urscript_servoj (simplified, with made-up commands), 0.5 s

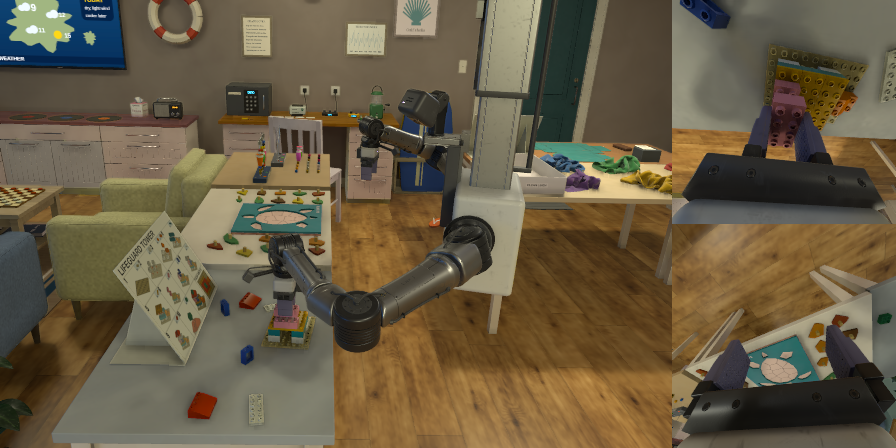R joints 107 74 -82 110 -76 111 -141, 420 -420 292, 0 0 -100, 0 100 0, 94. L joints 71 58 -68 109 82 -98 -122, 492 314 106, 1 0 -100, 16 -99 1, 30. Torso joints 279. Base. Camera 65 1511 832, 22 -91 -36, -97 -25 2
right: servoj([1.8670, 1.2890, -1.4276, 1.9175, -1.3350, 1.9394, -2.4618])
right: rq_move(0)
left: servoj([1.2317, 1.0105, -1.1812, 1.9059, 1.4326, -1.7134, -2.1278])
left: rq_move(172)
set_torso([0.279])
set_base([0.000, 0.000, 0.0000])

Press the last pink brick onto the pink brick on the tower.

left: servoj([1.2192, 1.0150, -1.1854, 1.9040, 1.4214, -1.7014, -2.1354])
left: rq_move(254)
set_base([0.000, 0.000, -0.0001])
